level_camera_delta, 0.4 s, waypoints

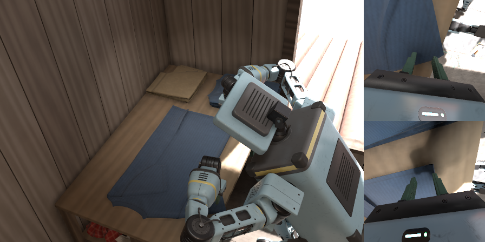R 143 1349 1502, 0 100 1, 90 0 -44, 40. L 20 1350 999, -1 100 -1, 90 1 -44, 40. Base. Camera 1402, -5 67 74, 100 8 0

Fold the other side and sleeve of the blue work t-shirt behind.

R504503498500500500500 L510504501500500500500 B500500500
